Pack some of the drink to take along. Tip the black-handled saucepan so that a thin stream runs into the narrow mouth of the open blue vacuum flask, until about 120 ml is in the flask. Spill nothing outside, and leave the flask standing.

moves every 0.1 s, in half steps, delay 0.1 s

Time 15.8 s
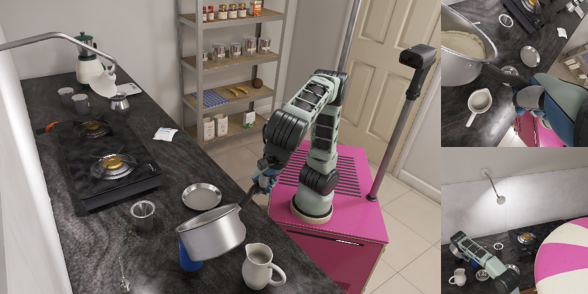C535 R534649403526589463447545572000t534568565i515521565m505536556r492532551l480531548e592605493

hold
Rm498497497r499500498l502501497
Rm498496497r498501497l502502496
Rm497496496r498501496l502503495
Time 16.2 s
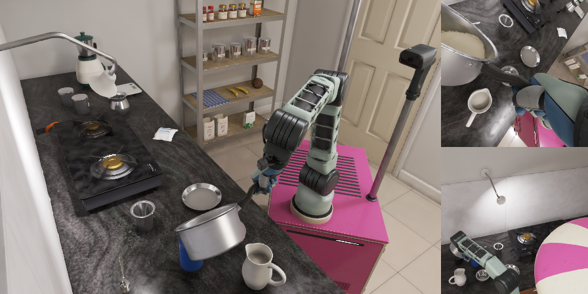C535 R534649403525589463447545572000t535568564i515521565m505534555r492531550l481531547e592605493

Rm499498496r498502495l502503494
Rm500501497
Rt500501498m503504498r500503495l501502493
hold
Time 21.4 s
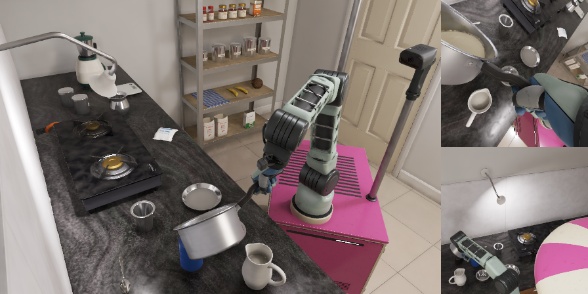C535 R534649403525589463447545572000t535568564i515521565m505533553r491531550l482530547e592605493

hold
hold
hold
hold
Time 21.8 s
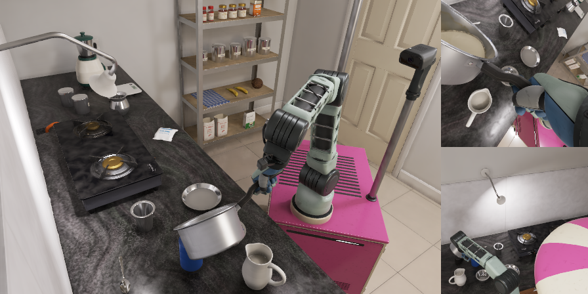C535 R534649403525589463447545572000t535568564i515521565m505533553r491531550l482530547e592605493

hold
hold
hold
hold
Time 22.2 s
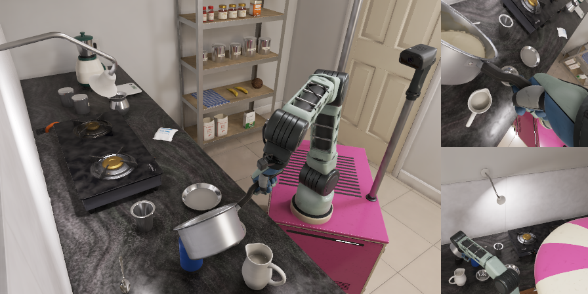C535 R534649403525589463447545572000t535568564i515521565m505533553r491531550l482530547e592605493

hold
hold
hold
hold
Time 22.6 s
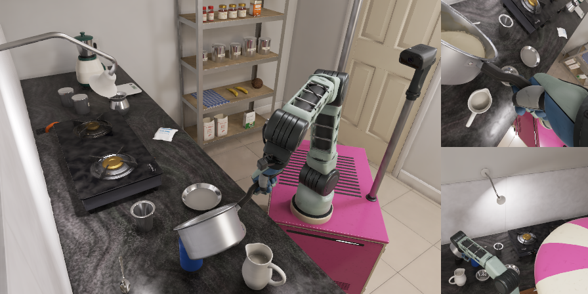C535 R534649403525589463447545572000t535568564i515521565m505533553r491531550l482530547e592605493

hold
hold
hold
hold
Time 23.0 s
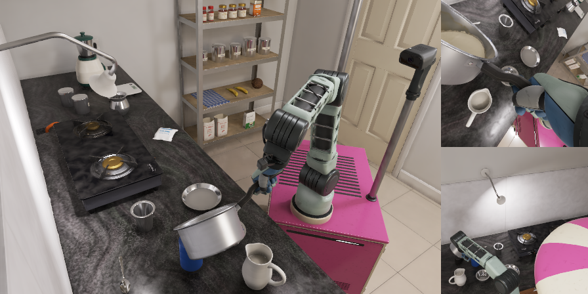C535 R534649403525589463447545572000t535568564i515521565m505533553r491531550l482530547e592605493

hold
hold
hold
hold
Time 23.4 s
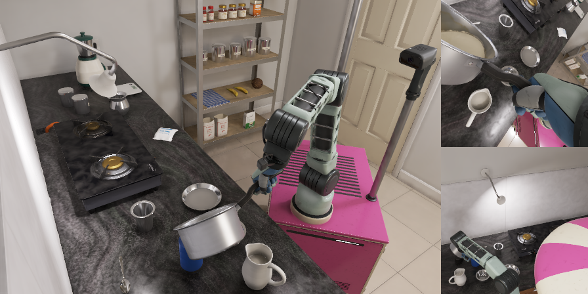C535 R534649403525589463447545572000t535568564i515521565m505533553r491531550l482530547e592605493

hold
hold
R501494503497500503500
R500496504
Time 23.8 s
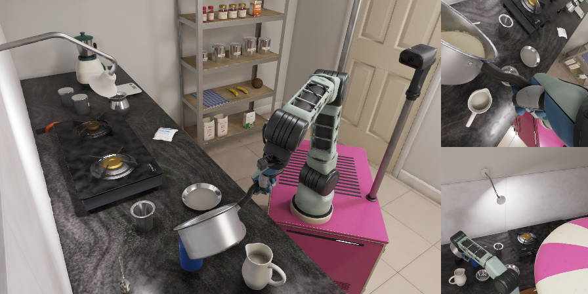C535 R534649403525589463447545572000t535568564i515521565m505533553r491531550l482530547e592605493

R499498508495498502500
R497498507496498500500
R495498509496498500500
R494500511494498498500
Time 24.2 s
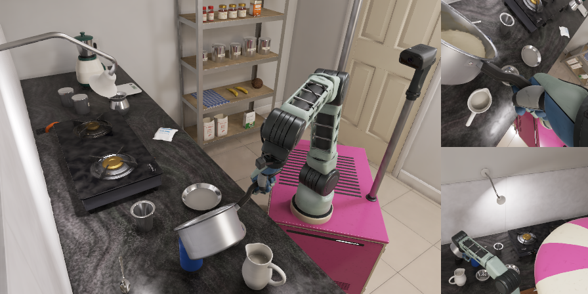C535 R534649404527588462447547571000t535568564i515521565m505533553r491531550l482530547e593605494

R496500511494498498500
R494502511494498498500
R494500511494496498500
R493500512494496498500
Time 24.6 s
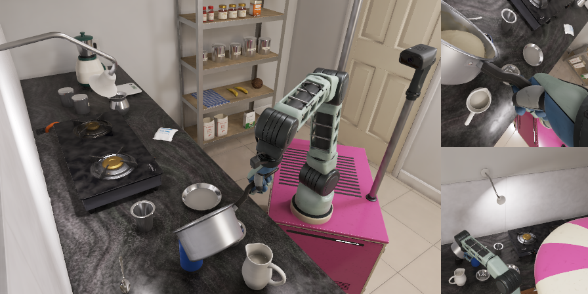C535 R532651406532586460448551569000t535568564i515521565m505533553r491531550l482530547e592605495

R493500512494498498500
R496500511494498498500
R496500509494498500500
R497498507496498500500
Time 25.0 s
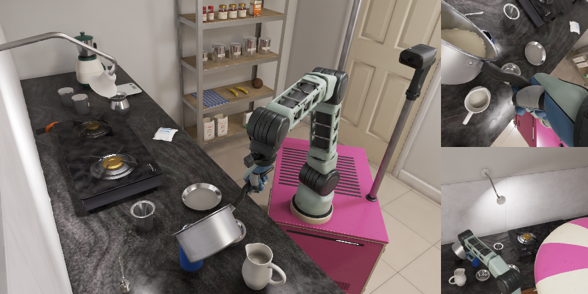C535 R531652408537583458449555566000t535568564i515521565m505533553r491531550l482530547e592605496

R497496507
R498496506497500503500
hold
R501496503497500503500
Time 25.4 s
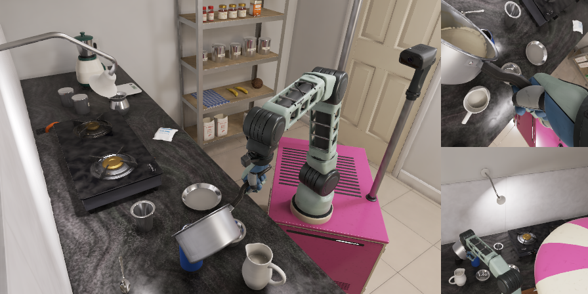C535 R530652409538582458450557565000t535569564i515521565m505533553r491531550l482530547e592605496

hold
hold
hold
hold
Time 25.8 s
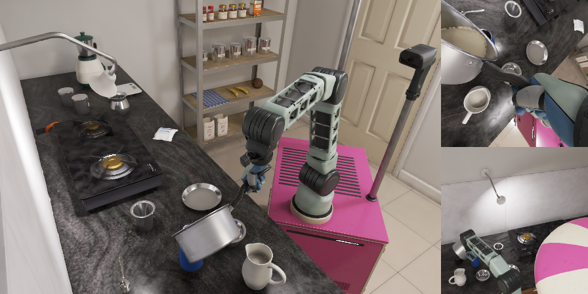C535 R530652409539582457450558565000t535569564i515521565m505533553r491531550l482530547e592605496

hold
hold
hold
hold
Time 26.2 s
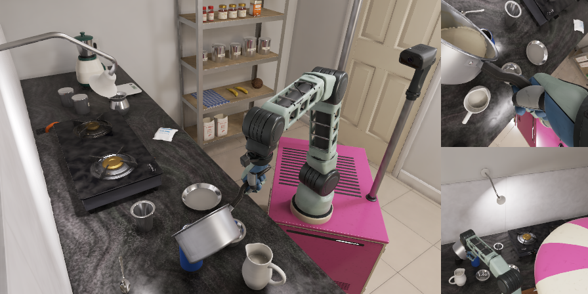C535 R530652409539582457450558565000t535569564i515521565m505533553r491531550l482530547e592605496

hold
hold
hold
hold
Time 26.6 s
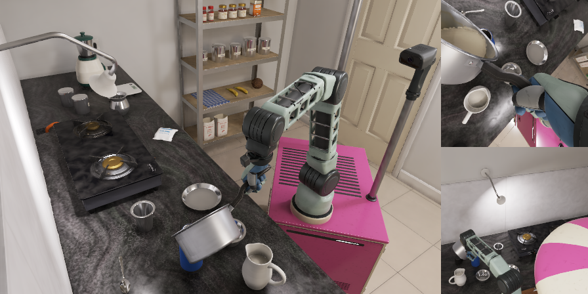C535 R530652409539582457450558565000t535569564i515521565m505533553r491531550l482530547e592605496

hold
hold
hold
hold
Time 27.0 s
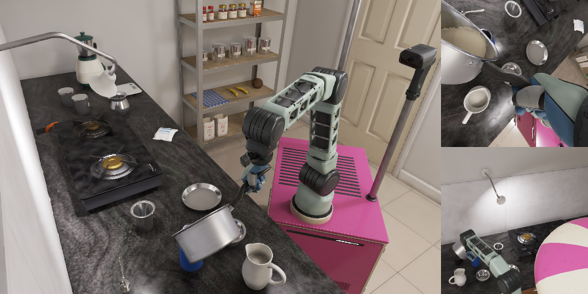C535 R530652409539582457450558565000t535569564i515521565m505533553r491531550l482530547e592605496

hold
hold
hold
hold
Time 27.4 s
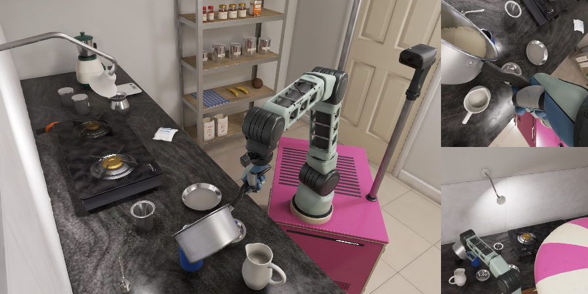C535 R530652409539582457450558565000t535569564i515521565m505533553r491531550l482530547e592605496

hold
hold
hold
hold
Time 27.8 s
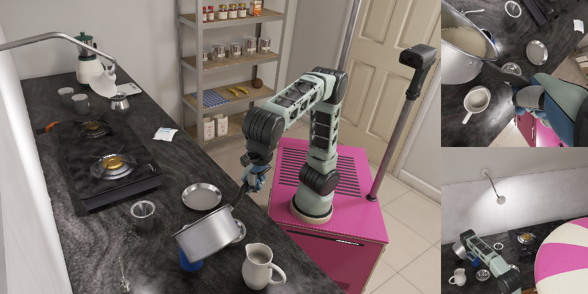C535 R530652409539582457450558565000t535569564i515521565m505533553r491531550l482530547e592605496

hold
hold
hold
hold
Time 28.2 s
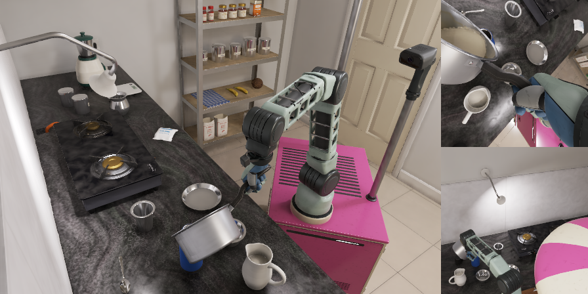C535 R530652409539582457450558565000t535569564i515521565m505533553r491531550l482530547e592605496

hold
R503494503497500503500
R502494505
R500494504497498503500
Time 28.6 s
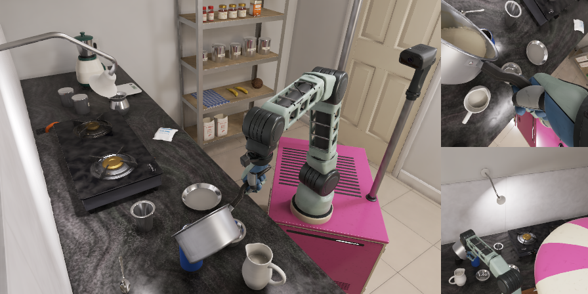C535 R530652409539581457450558564000t535569564i515521565m505533553r491531550l482530547e592605496

hold
R500494504495500502500
hold
R500494504497500503500
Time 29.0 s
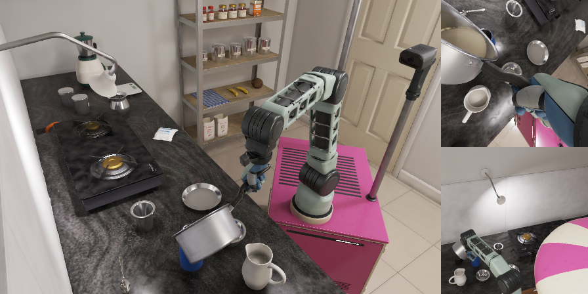C535 R530652409540581456450559563000t535569564i515521565m505533553r491531550l482530547e592604497

hold
R500494504497500501500
R500494504496500500500
hold
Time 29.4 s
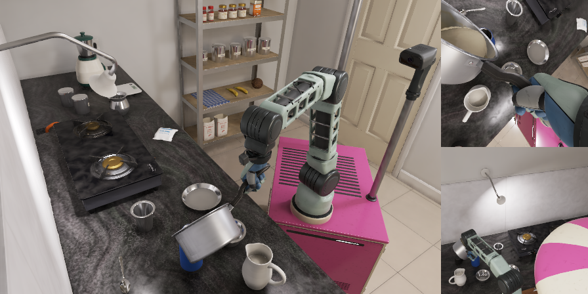C535 R530652410541580456451560563000t535569564i515521565m505533553r491531550l482530547e592604497

hold
R501494503497500503500
hold
hold
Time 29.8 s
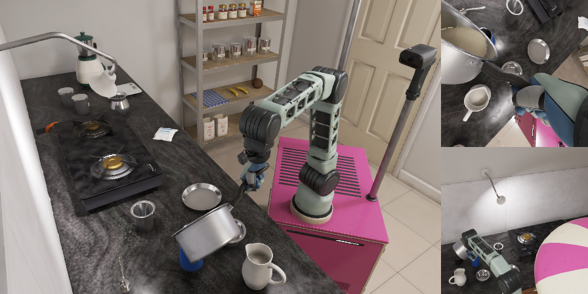C535 R529652410542579455451561562000t535569564i515521565m505533553r491531550l482530547e592604497

R501494503497500503500
hold
R500494504
R500494504497500503500
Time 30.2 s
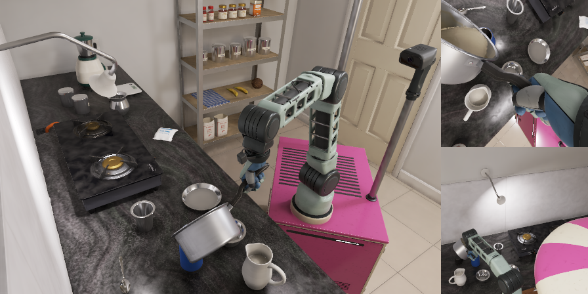C535 R529652410542579455452562562000t535569564i515521565m505533553r491531550l482530547e592604497

hold
hold
R501494503497500503500
hold
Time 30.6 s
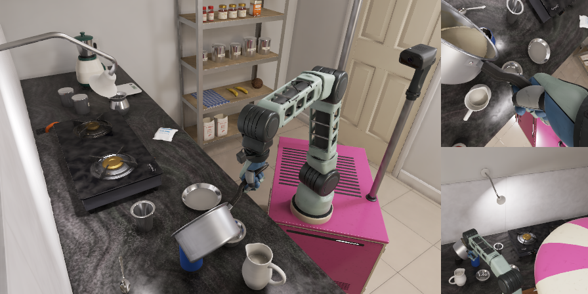C535 R529652410542578454452562562000t535569564i515521565m505533553r491531550l482530547e592604497

hold
R503494503497500503500
hold
R501494503
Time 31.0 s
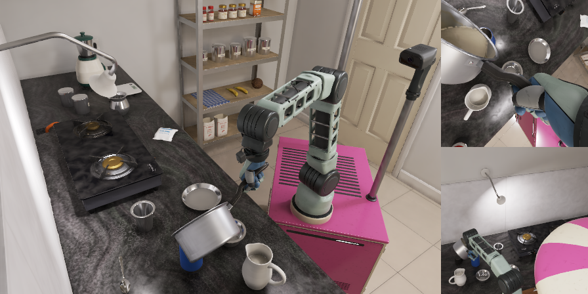C535 R529651410543578454452563562000t535569564i515521565m505533553r491531550l482530547e592604497

R501494503497500503500
hold
R501494503
R501494503497500503500
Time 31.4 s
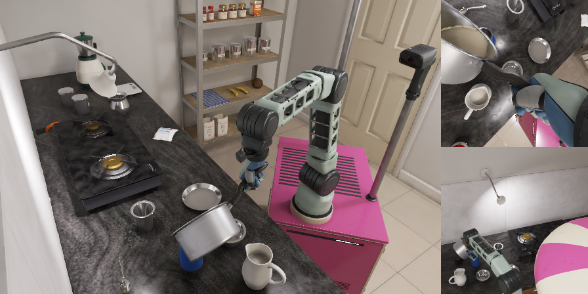C535 R529651410543578454452563561000t535569564i515521565m505533553r491531550l482530547e592604497

hold
R500494504497500503500
hold
R501496503497500503500
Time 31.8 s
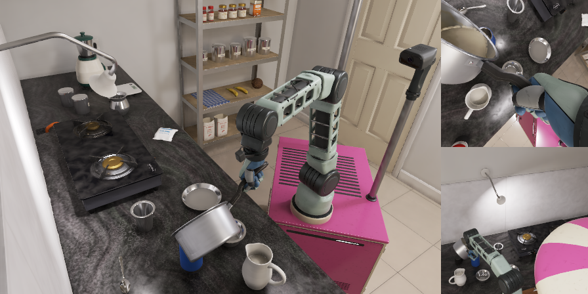C535 R529651410543577453453564561000t535569564i515521565m505533553r491531550l482530547e592604498

hold
R501494503497500503500
hold
hold
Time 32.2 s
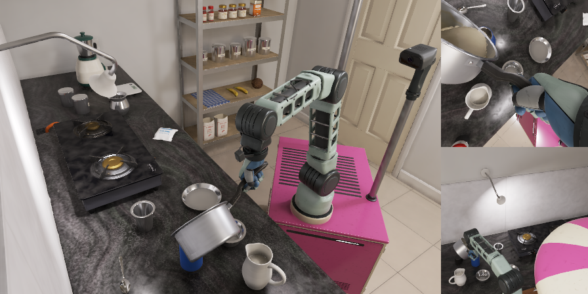C535 R529651410544577453453564561000t535569564i515521565m505533553r491531550l482530547e592604498

R500494504497500503500
R500494504495500502500
hold
hold
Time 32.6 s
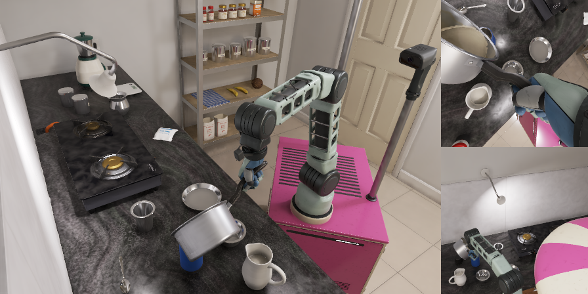C535 R529651411544576452453565560000t535569564i515521565m505533553r491531550l482530547e592604498

hold
R501494503
R501494503497500503500
hold
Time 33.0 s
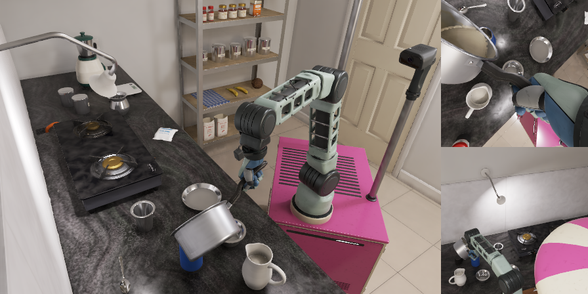C535 R529651411544576452453565560000t535569564i515521565m505533553r491531550l482530547e592604498

R501494503497500503500
R500494504
R500494504497500503500
hold
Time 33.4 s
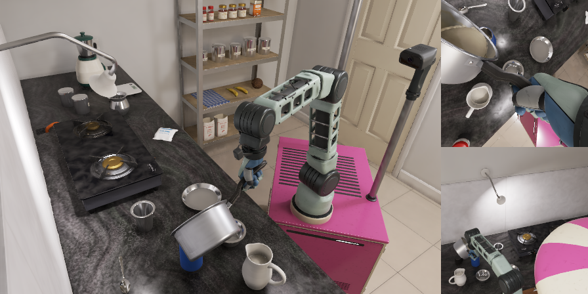C535 R528651411544575451454566559000t535569564i515521565m505533553r491531550l482530547e592604498

R501496503497500503500
hold
R501494503497500503500
hold
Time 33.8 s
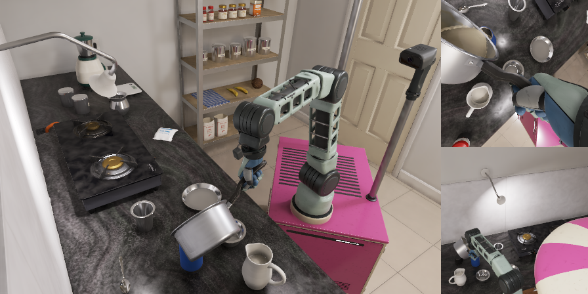C535 R528651411545575451454566559000t535569564i515521565m505533553r491531550l482530547e592604498

R500494504497500503500
hold
R501496503497500503500
hold
